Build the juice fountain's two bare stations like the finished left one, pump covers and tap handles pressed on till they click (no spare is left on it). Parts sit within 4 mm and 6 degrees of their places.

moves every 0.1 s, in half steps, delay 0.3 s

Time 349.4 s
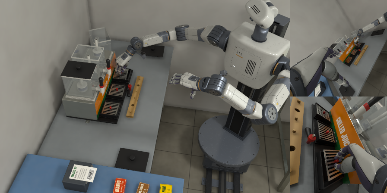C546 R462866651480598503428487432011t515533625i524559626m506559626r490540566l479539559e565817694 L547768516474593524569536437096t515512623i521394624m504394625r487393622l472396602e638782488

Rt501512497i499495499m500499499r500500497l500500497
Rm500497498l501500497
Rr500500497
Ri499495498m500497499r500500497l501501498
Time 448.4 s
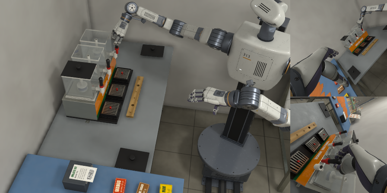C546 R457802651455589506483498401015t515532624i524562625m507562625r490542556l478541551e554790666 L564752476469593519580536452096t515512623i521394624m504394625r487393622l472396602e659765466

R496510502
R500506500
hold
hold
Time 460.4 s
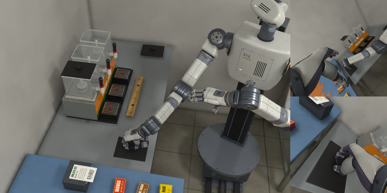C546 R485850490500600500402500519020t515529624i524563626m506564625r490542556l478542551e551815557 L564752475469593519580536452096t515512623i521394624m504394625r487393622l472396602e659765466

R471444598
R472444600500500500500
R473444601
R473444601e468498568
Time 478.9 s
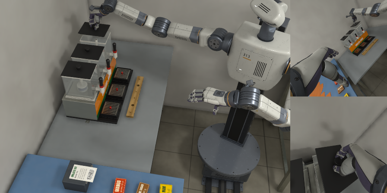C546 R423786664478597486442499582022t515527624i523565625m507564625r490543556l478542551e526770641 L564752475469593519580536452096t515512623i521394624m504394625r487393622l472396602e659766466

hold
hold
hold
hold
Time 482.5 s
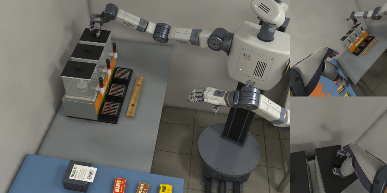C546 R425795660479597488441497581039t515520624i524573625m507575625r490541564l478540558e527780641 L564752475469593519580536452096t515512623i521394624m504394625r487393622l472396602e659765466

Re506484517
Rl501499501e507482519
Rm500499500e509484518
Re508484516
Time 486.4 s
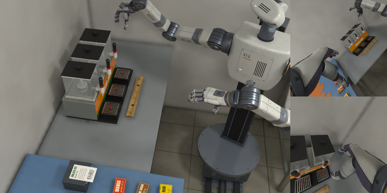C546 R467772653479597488441497581071t515504624i524590625m507590625r490540566l479539560e542789657 L564752475469593519580536452096t515512623i521394624m504394625r487393622l472396602e659766466

hold
hold
hold
hold
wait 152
done
